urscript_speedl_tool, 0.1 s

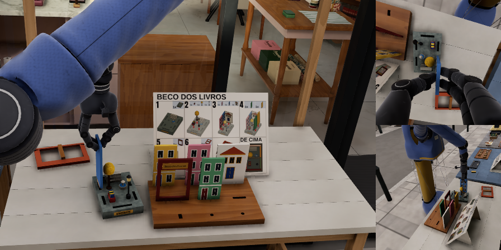R -214 793 1264, -2 100 0, -94 -2 -34, 1, tips 0 -14 176, 15 10 178, -15 10 178. Base. Camera 993, 4 49 87, 100 -8 0

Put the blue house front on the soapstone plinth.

speedl(in_tool([-0.002, -0.002, 0.016, 0.00, 0.00, 0.00]), a=5)
rq_move(255)
set_thumb([0.000, 0.000, 0.000])
set_index([0.000, 0.000, 0.000])
set_middle([0.000, 0.000, 0.000])
set_base([0.000, 0.000, 0.00])
